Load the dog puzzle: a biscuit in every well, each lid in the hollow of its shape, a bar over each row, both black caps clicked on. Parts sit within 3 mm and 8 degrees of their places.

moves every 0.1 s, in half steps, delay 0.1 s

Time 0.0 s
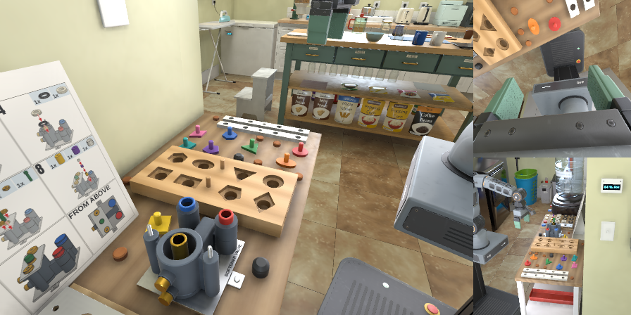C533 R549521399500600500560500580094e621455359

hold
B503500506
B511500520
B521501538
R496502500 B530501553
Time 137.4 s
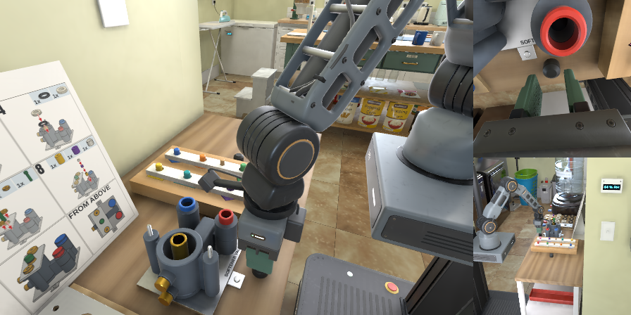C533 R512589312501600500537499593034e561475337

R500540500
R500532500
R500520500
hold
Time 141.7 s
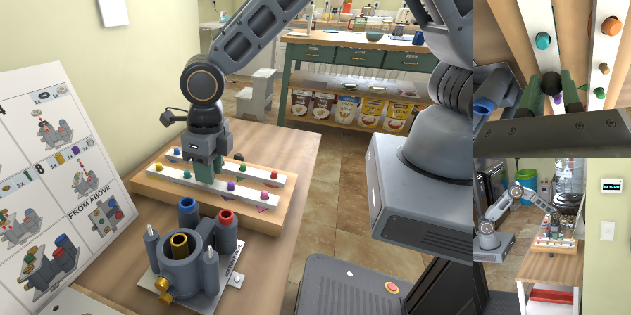C533 R487580354501600500538499593026e552478358

R500510500
R500510500
R500510500
R500510500
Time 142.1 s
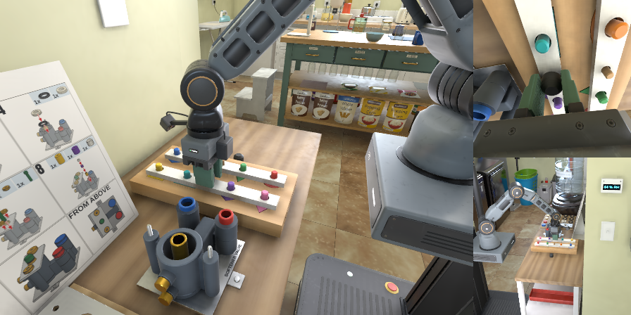C533 R487582354500600500538500593026e551479358

R500512500
R500516500
R500516500
R498500500
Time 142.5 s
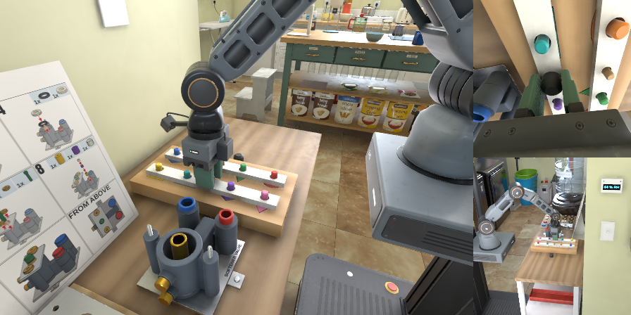C533 R487582354500600500538499593026e551479358

hold
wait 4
R500498500
hold
R500496500
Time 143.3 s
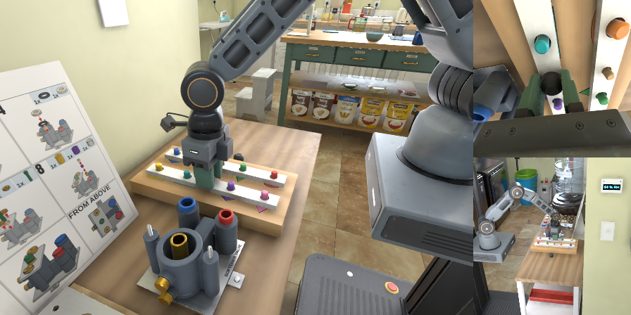C533 R487582354501600500538500593026e551479358

hold
hold
R500500500
hold
hold
hold
R500500500500500500510
R500500500500500500508
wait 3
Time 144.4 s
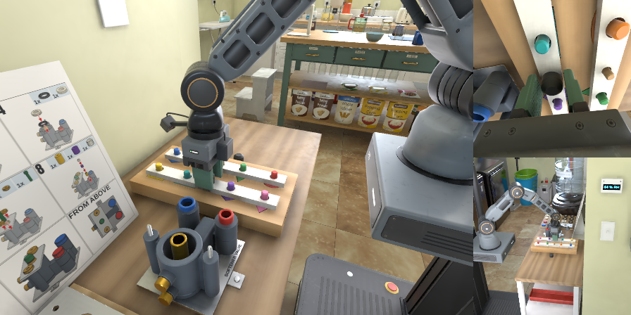C533 R487582354501600500538499593034e551479358

hold
R500494500
R500482500
R503466508
R509452523
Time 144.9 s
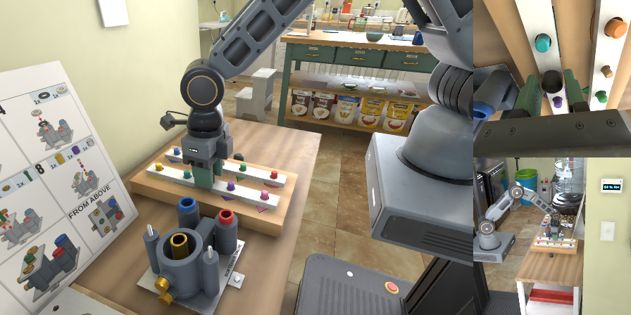C533 R487580354500600500538499593034e553477358

R518452544
R529474569
R537498586
R540510592
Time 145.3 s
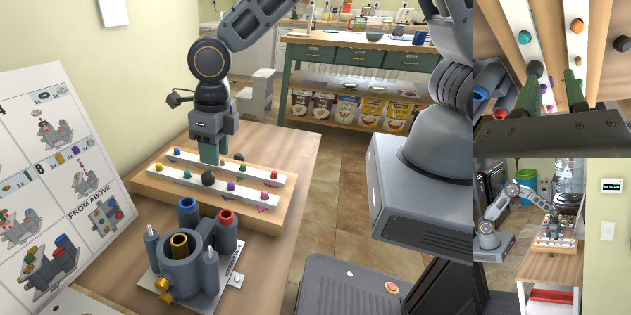C533 R493573368500600500538500593034e559472364

R540514592500500500500
R539520590
R534528582
R525538559
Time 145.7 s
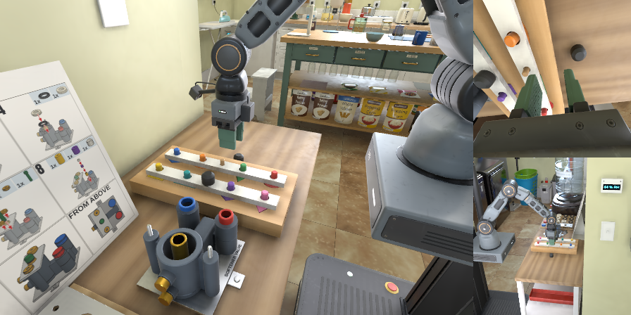C533 R501577387500600500537500593034e561471373

R517544536
R508536515
R503522506
R500508500
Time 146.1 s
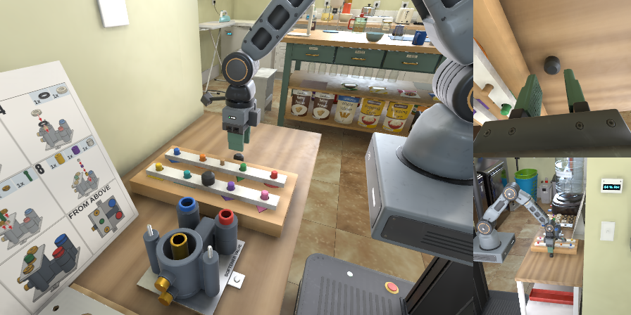C533 R503585392500600500537500593034e558474376

hold
hold
R500514500
R500528500
